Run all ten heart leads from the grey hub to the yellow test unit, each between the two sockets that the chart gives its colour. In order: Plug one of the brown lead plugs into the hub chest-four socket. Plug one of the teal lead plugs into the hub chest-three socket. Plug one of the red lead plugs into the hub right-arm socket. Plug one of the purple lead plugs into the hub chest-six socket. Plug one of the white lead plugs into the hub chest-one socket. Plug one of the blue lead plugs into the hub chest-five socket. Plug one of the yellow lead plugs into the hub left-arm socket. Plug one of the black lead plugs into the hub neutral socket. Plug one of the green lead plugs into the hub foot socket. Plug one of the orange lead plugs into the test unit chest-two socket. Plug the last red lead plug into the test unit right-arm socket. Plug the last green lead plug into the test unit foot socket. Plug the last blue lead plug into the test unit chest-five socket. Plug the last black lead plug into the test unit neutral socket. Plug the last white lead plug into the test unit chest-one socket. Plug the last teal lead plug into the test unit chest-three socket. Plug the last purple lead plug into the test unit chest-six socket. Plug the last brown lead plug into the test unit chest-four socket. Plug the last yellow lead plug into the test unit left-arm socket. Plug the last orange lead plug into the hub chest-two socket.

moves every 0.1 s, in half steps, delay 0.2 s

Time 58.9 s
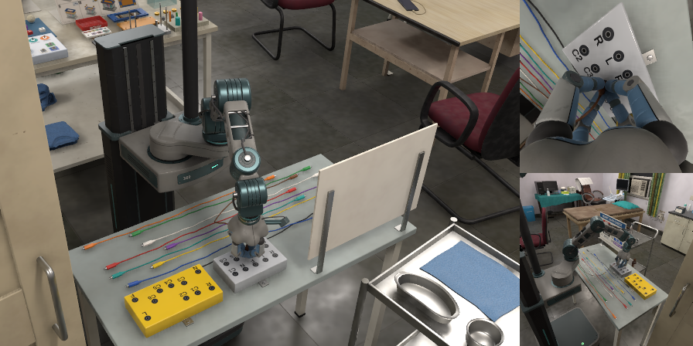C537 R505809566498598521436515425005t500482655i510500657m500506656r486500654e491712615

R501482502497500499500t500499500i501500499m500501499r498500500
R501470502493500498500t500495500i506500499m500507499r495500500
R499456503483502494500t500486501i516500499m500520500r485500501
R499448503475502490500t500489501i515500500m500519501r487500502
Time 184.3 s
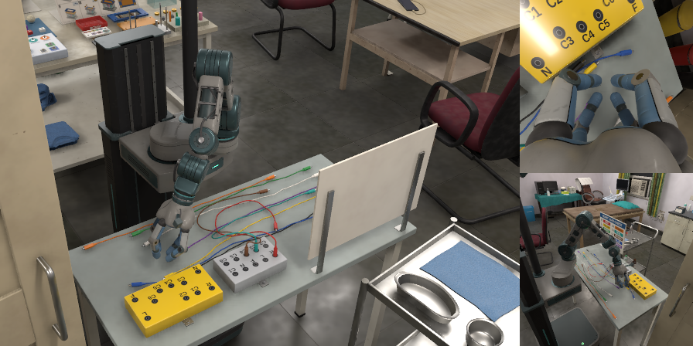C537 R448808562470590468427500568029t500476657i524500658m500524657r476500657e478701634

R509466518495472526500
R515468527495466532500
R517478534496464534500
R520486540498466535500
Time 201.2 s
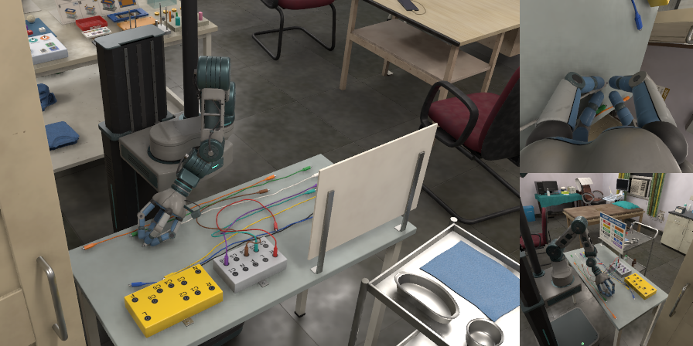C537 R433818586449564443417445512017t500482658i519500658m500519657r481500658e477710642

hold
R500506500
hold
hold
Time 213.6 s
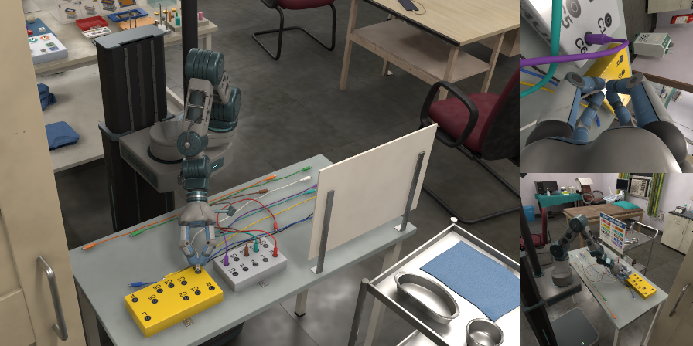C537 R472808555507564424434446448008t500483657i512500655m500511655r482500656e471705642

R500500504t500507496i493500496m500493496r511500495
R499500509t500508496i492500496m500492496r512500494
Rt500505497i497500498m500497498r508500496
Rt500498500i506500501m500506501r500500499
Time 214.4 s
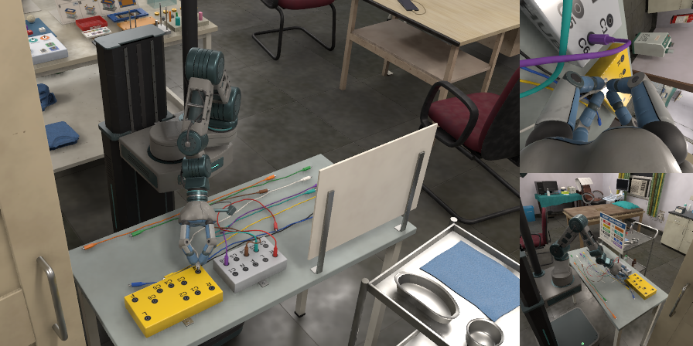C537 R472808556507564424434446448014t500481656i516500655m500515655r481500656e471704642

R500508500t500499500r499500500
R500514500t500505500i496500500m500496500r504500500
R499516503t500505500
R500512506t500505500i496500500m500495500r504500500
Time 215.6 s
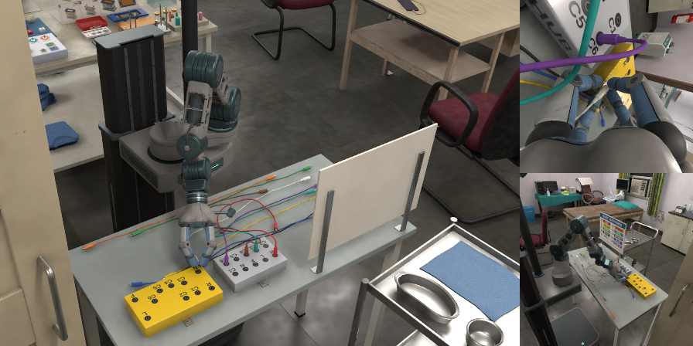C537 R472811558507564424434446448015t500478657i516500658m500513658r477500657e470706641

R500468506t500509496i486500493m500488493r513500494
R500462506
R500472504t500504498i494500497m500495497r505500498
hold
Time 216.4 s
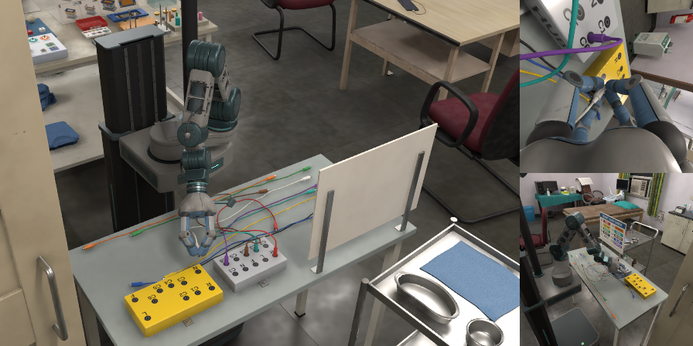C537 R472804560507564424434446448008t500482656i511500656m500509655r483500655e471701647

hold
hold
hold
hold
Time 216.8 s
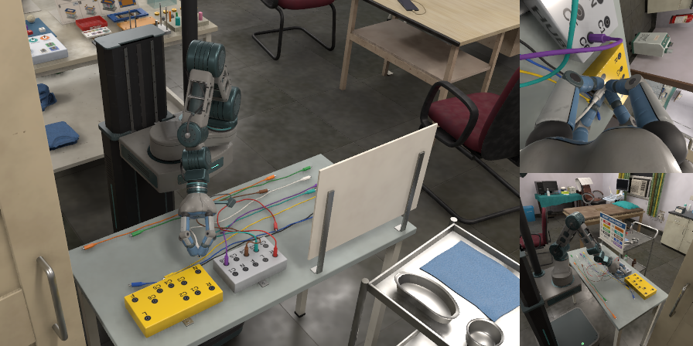C537 R472804560507564424434446448008t500482656i511500656m500509655r483500655e471701647

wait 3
R511468496505498496500t500505497i490500494m500492495r508500496
R526438490512496493500t500511495i482500489m500484490r516500491
R550436481529494491500t500514492i477500484m500478485r521500487
R568456472547494493500t500514492
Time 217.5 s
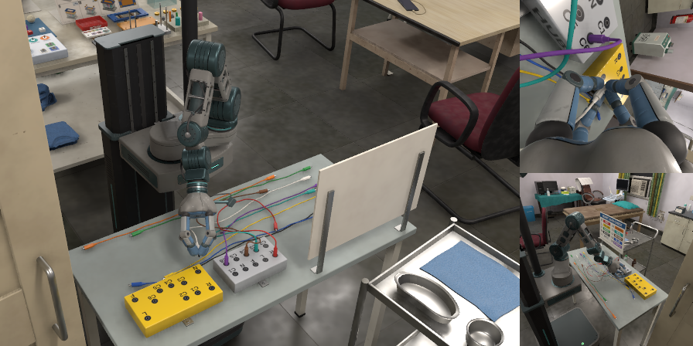C537 R472802559508565425433447447008t500482656i511500656m500509655r483500655e472700649

R569480469556496500500t500516491i474500482m500476483r523500485
R558498473558498506500t500518490i471500479m500473480r526500483
R547512478557498510500t500519489i470500477m500472478r527500481e526528413
R540520476557500514500r527500482e530542399
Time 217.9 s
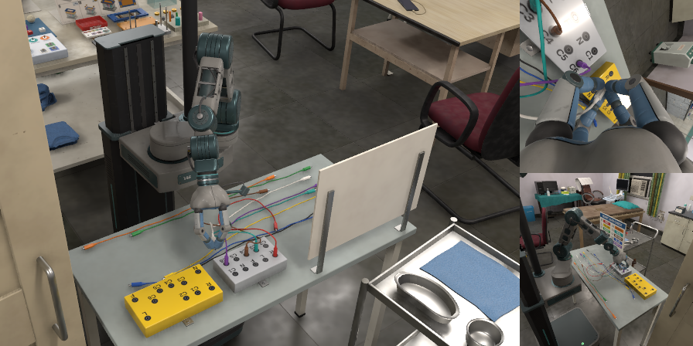C537 R485793555513583446434467433006t500483655i510500655m500508655r485500654e479696649

R536530477556500517500
R534538478551500517500
R527548481534500510500
R518550486515500505500
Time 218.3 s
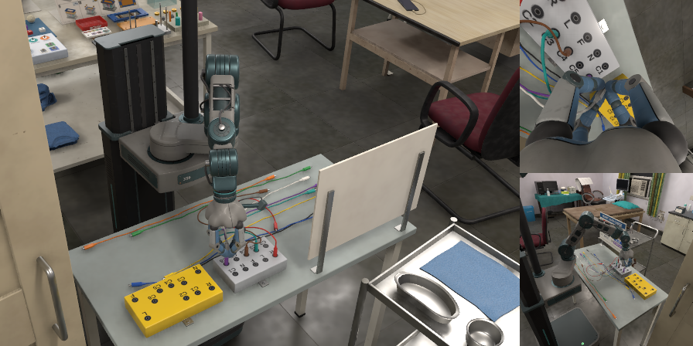C537 R493797551505599484436491424005t500483655i510500655m500508654r485500654e485704628

R510534494t500517491i473500481m500475482r524500485
R505516496500500500500t500512494i479500487m500481488r517500490
Rm500481487
Ri479500486
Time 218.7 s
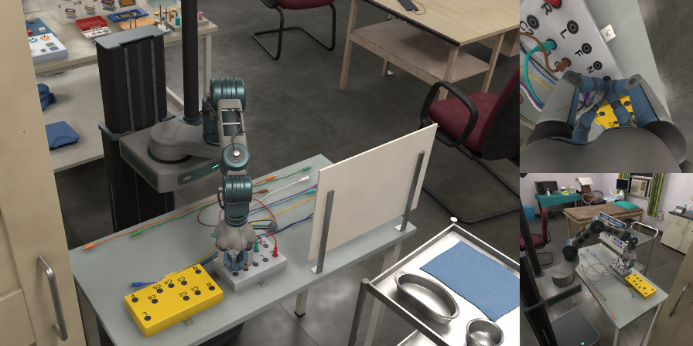C537 R497806549499600500436500423005t500483655i510500655m500508654r485500654e488712615

hold
hold
hold
hold
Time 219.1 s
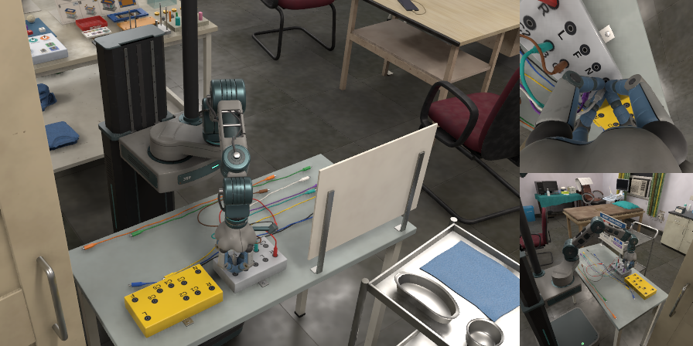C537 R498806549500600500436500423006t500483655i510500655m500508655r485500654e488712614

hold
hold
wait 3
R494480502490500495500t500511495i481500488m500483489r515499492
R484460502476500494500t500509496i484500491m500486492r512499494
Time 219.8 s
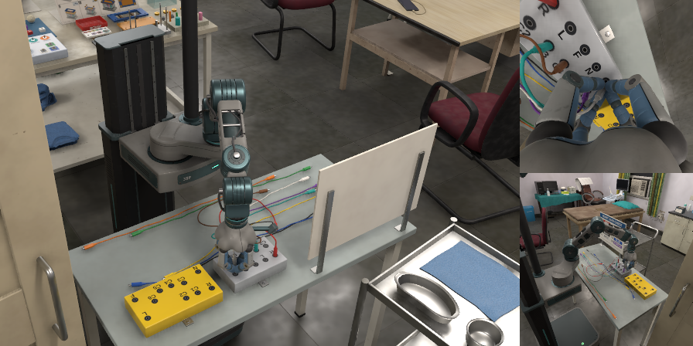C537 R497806549500600500436500423006t500483655i510500655m500508655r485500654e488712614

R467452502462500491500t500507496i487500492m500488493r510499495
R455458500456500491500t500506497i488500493m500490494r508499496
R444470500454500492500i490500494m500491495r507499497
R441482503452500493500r507499497
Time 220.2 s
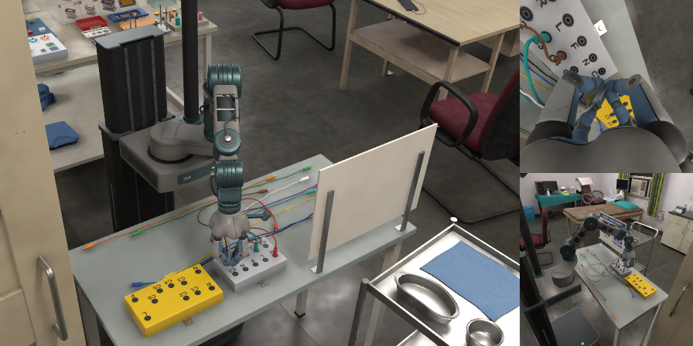C537 R493799548505598480436488424007t500482655i511500656m500508655r484500655e485706624

R439498504451500495500t500505498m500492496r507499497
R440510506452502497500t500506498i489500494m500491495r508499496
R446530510451502500500t500507497i488500493m500489494r509499495
R454546514453502501500i487500493r510499495e468522510
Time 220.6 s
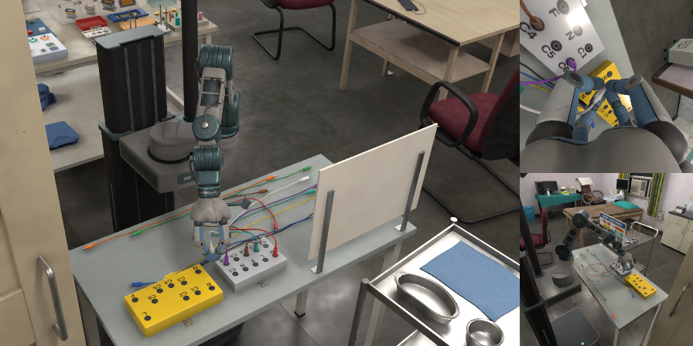C537 R481796548508585448435465433007t500482656i511500656m500509655r484500655e479700640

R468552517464502501500i488500493r509499495
R482550515477502500500r509499496
R492538512t500505498i490500495m500492496r506499497
R497524508t500504498i492500496m500494496r505499498
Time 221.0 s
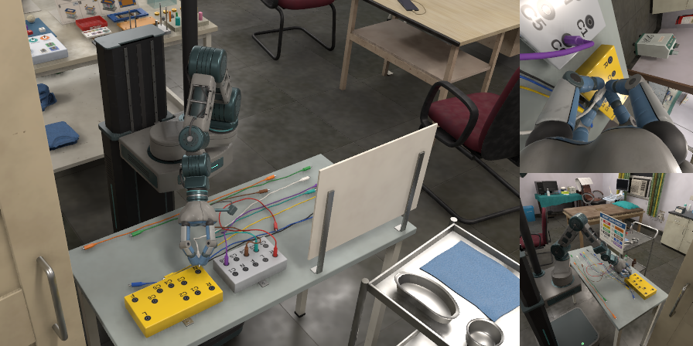C537 R472804550507567426434448447007t500482656i511500656m500508655r484500655e473703643

R500512504i493500496m500494497r504499498
R501506502500500500500t500504498r504499498
Rr504499498
R500500500r505499498
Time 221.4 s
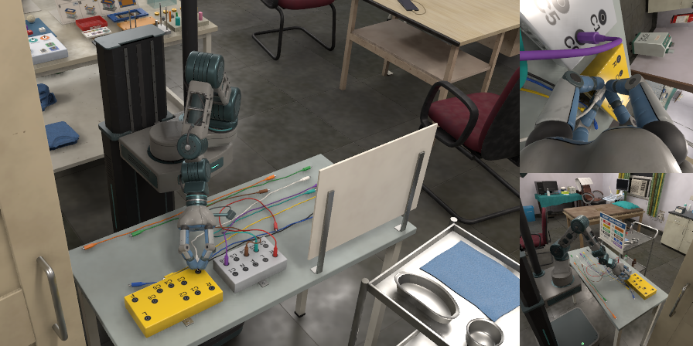C537 R472808552507564424434446448008t500482656i511500656m500509655r483500655e471706640

hold
Rt500502499i496500498m500497498r503499499
Rt500501500i499500500m500500499r500500499
Rt500498500i502500500m500502500r498500500
Rt500496500i504500500m500504500r496500500
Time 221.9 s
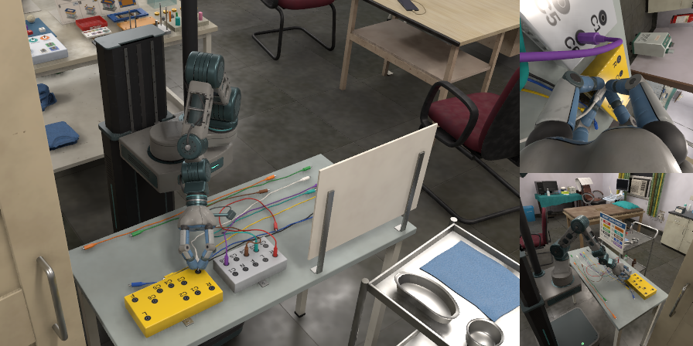C537 R472808552507564424434446448008t500482656i512500656m500509655r483500655e471706640

Rt500495500
Rr497500500
hold
Rt500497501m500501500r497500500
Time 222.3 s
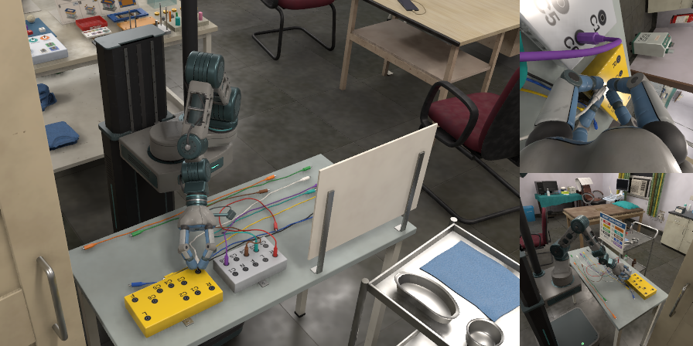C537 R472808551507564424434446448013t500480655i515500656m500513655r480500655e471706640

R500500500t500496501
R500496500r497500501
R500494504
R501496513t500497501r500500501
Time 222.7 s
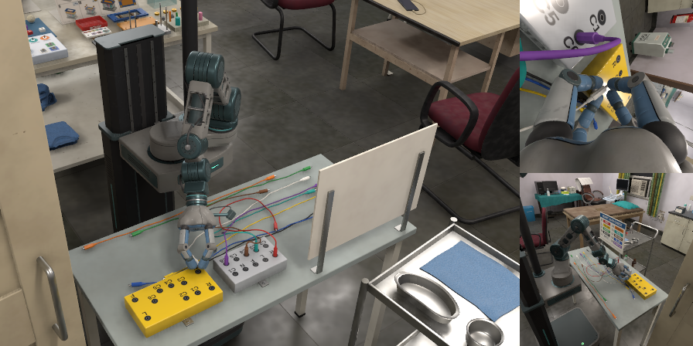C537 R472808551507564424434446448016t500479655i516500656m500514655r478500655e471706640

R500498517t500500501i502500500m500501500r502500500
R499500520t500503500i506500500m500507500
R499500515m500507501r502500500
R501500508
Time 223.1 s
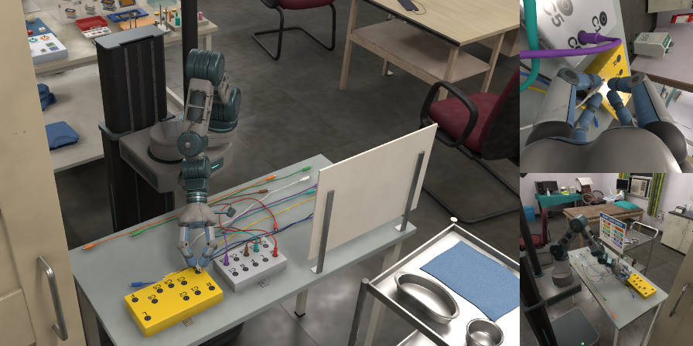C537 R472807554507565424434446448020t500475656i516500656m500514655r477500656e471705642

Rt500501500
R500500500
Rt500499501r499500501
Ri501500501m500502501r498500501
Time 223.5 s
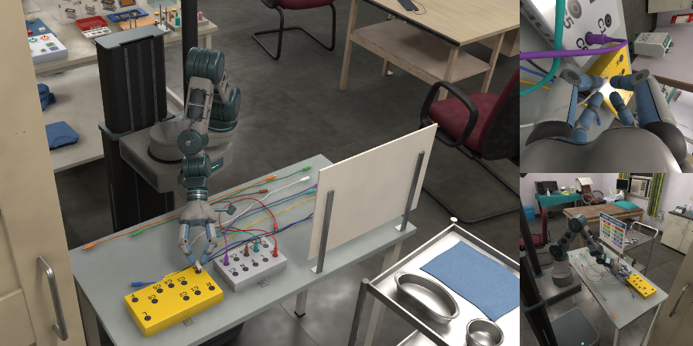C537 R472807556507564424434446448023t500478656i522500656m500521656r479500656e471705643

Rt500498501i502500501m500503501r498500501
Rm500502501
hold
hold
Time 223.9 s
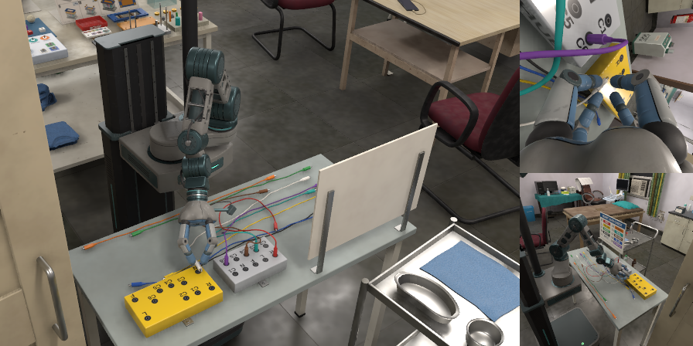C537 R472807556507565424434446448026t500477657i523500657m500522657r478500657e471704643

hold
R500500494500486500500
R500500489500474500500t500505500i496500500m500495500r503500501e468508483
R498500490500480500500e475506480
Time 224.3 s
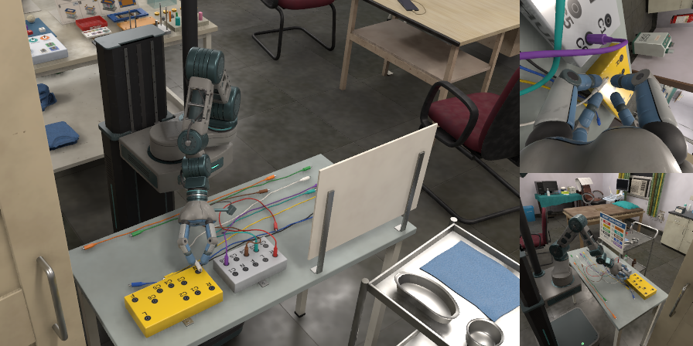C537 R472807556507565424434446448028t500477657i523500657m500523657r477500657e471704643

R500502496t500505500i496500500m500495500r504500500e489502483
R502502499499498498500t500504500i496500500m500496500r505500500e495498487
R500504500t500502499i497500499m500497499r504500499
Rt500505497i492500496m500492496r509500496
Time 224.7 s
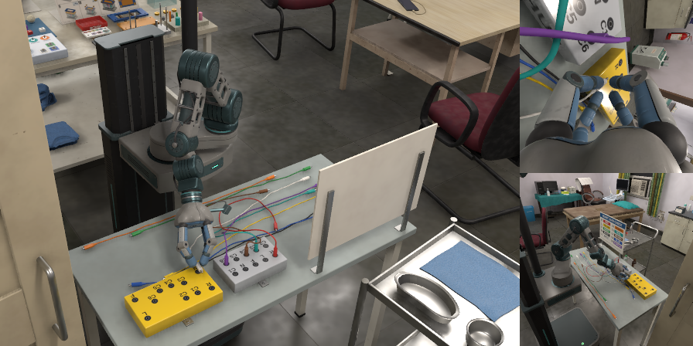C537 R472808554516565425441446441019t500481657i520500657m500519657r480500658e467705640

R501504502t500506497i491500496m500491496r511500495
hold
Rr507500497
R498500507
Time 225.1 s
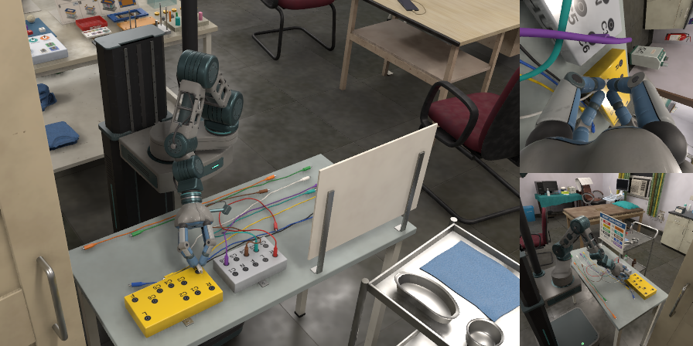C537 R472808554516564425440446441008t500485656i513500655m500512655r484500656e466705639

R497500514
hold
hold
R500500500t500502499i499500499m500499499r504500498
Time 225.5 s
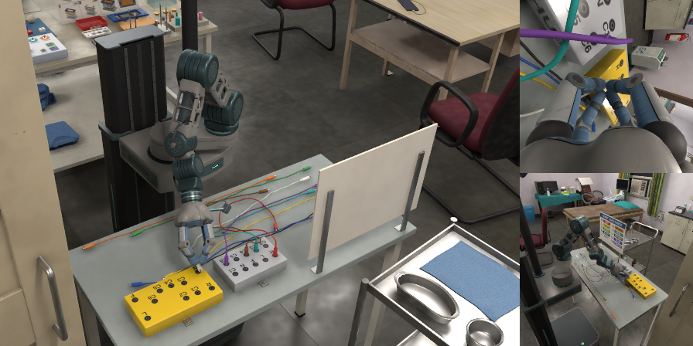C537 R472808556516564425440446441006t500485656i512500654m500511655r486500656e466705640

Rt500503499i498500499m500498499
Ri499500499
R500498500t500501500i499500500m500499500r502500499
R500494500t500497500i505500501m500505501r497500500
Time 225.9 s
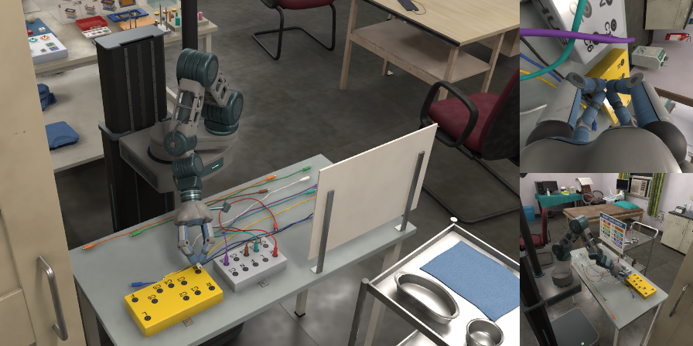C537 R472808556516564425440446441006t500486656i512500654m500511655r486500656e466705640

R500492500t500492501i510500502m500511502r491500501
R500492500t500490502i511500503m500513503r490500502
R500496496500494500500t500493501m500509502r492500502
R502496489498486501500e486502486
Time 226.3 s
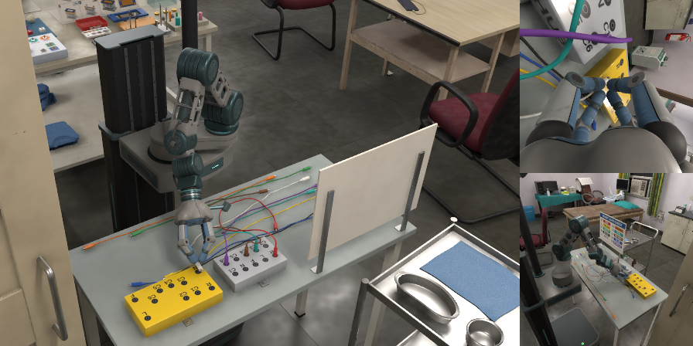C537 R472807556517564425440446441014t500483656i516500655m500515656r484500656e466704641

R504496481498480501500i502500500m500502500e480504471
R505498479501478502500e481504467
R502502484501482502500e483506472
R502504493
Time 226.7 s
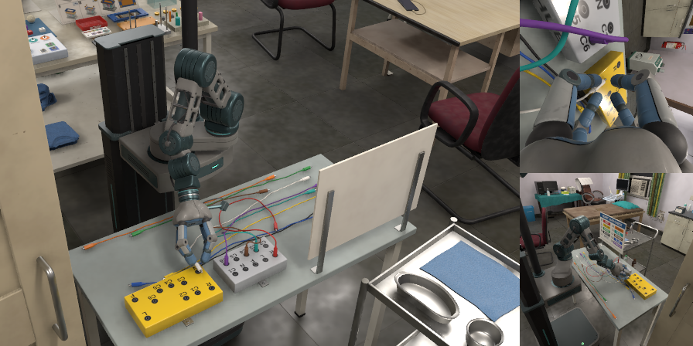C537 R473806554522564426446445436029t500476657i524500658m500524658r476500658e464705638

R501506497
R500504500
hold
hold
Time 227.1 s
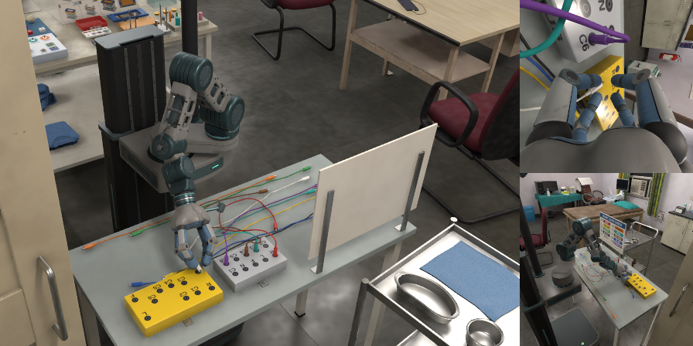C537 R473807552527564429451445432030t500476657i524500657m500525657r476500658e462705634

hold
hold
R498502501501484497500
R497504503501472497500t500505500i496500500m500495500r505500500e463512476
R494504502501478497500
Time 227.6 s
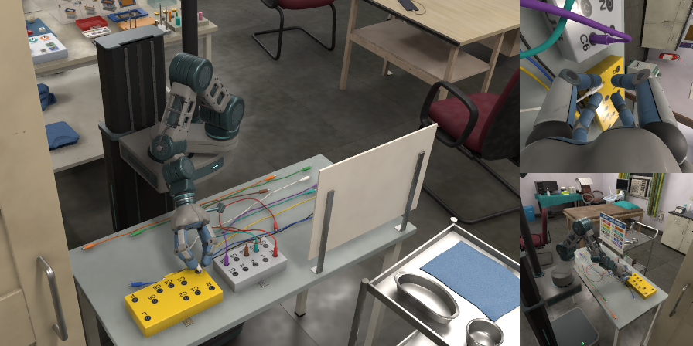C537 R473807552527564429451445432030t500476657i524500657m500525657r476500658e462706634

R500504500t500505500i496500500m500495500r506500500
R501504502t500505500i495500500m500495500r505500500
R500504500m500496500
R497506499500500500500t500502499i498500499m500497499r504500498
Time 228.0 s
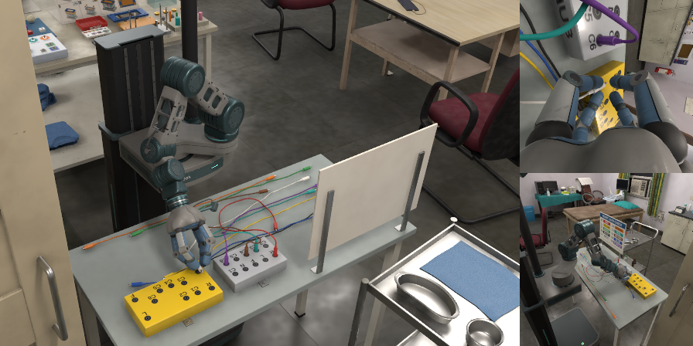C537 R473808553538564433460446426021t500480657i521500657m500520657r480500658e457707631

R500506500i498500498m500497498r504500497
R500506500m500498498
R500506500t500501499
hold
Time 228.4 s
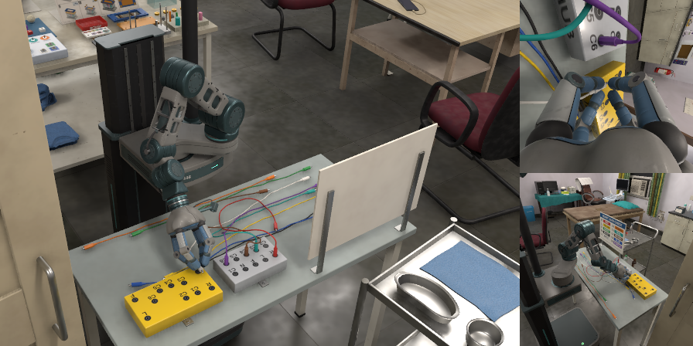C537 R473808553538564433460446426014t500482657i517500656m500516657r483500657e456708630

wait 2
R500500500
R499496503500502500500
R498496505500512500500
R499498509500524500500
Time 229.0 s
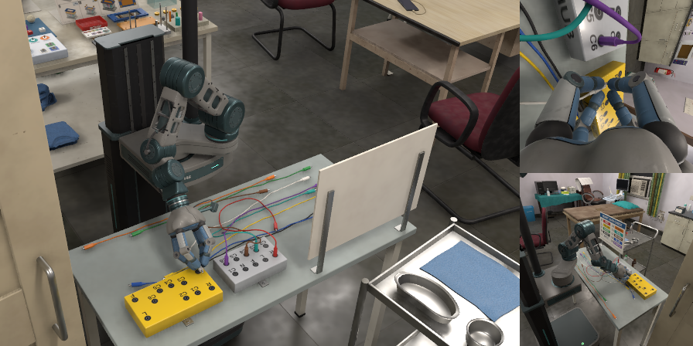C537 R473808553538564433460446426014t500482657i516500655m500515655r483500657e456708630

R501498513500530500500
R501500513500530500500
R499500509500520500500
R500502504
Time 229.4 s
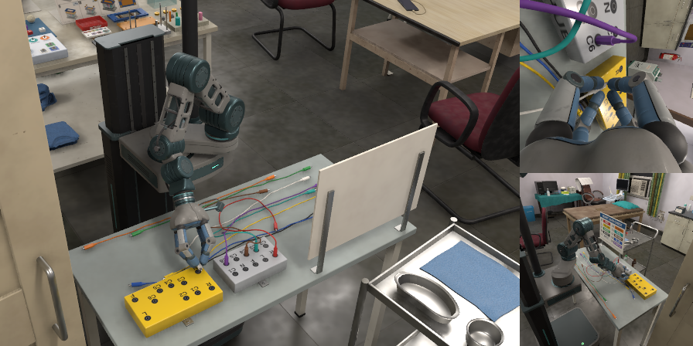C537 R472808555526564428448446433014t500482657i516500655m500515655r483500657e460705633

hold
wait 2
Ri501500500m500501500r503500499
Rt500499500i503500501m500504501r499500500
Rt500497501i506500502m500507502r496500501
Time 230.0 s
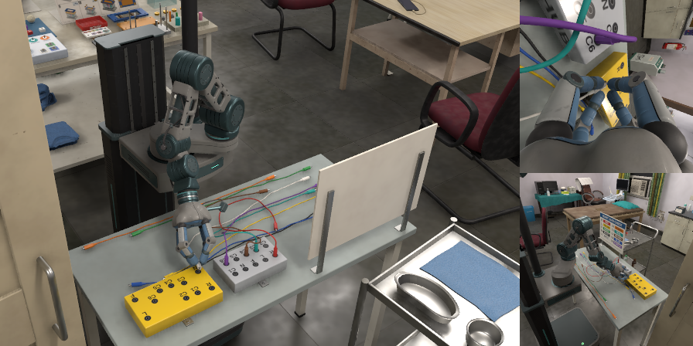C537 R472808556522564427444446437014t500482657i516500655m500515655r483500657e462704634

Rt500496501i506500502m500507502r495500501
Rr495500500
Rt500498500
R499506503r496500500
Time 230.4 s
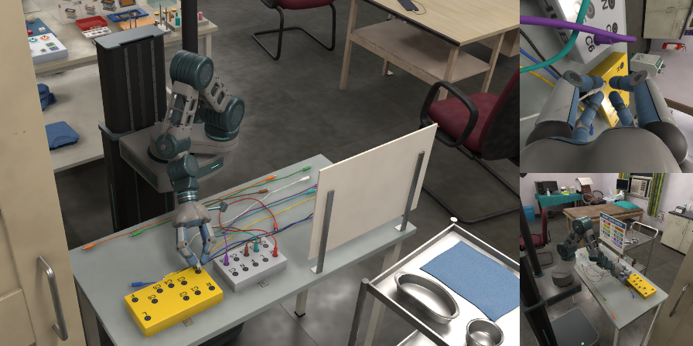C537 R472808555522564426444446437022t500479658i521500657m500520657r480500657e462704634

R498512507r496500501
R498518511t500505500i495500500m500495500r501500502
R499520513
R500518511t500500499i495500500m500495500r498500503
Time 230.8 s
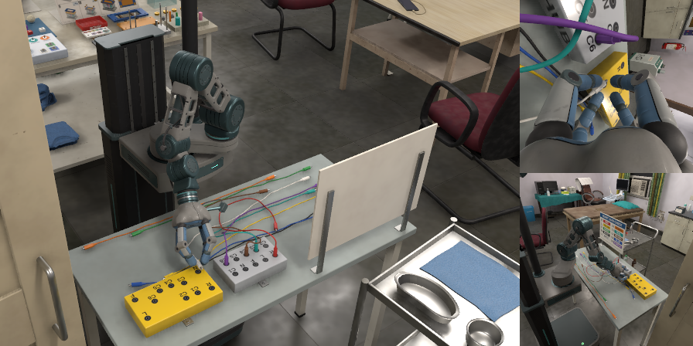C537 R472808556522564426444446437026t500477658i522500657m500522657r481500655e462704634

Rt500500499i495500500m500495500r498500503
Ri495500500m500495500r497500504
R505510507i499500500m500495500r497500504
R505510507i501500499m500495500r497500504
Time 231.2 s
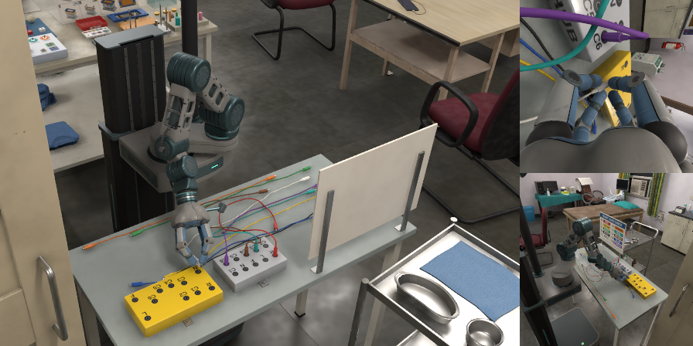C537 R471810557522563426444445437022t500476658i517500658m500517658r489500653e461705634

R504508509t500502499m500494500r498500503
R504502511m500494499r499500503
R502494512m500493499r499500503
R498478507t500504498i497500499m500495497r501500499
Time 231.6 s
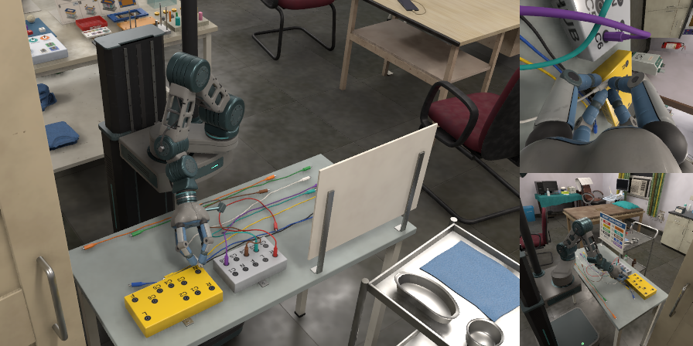C537 R471810558522563426444446437018t500475659i517500657m500513659r491500655e460705634

R496464506t500507497i492500496m500490494r507500495
R498464505t500511496i487500494m500486491r513500492
Rt500511495i487500493m500485491r515500491
Ri490500495r514500492
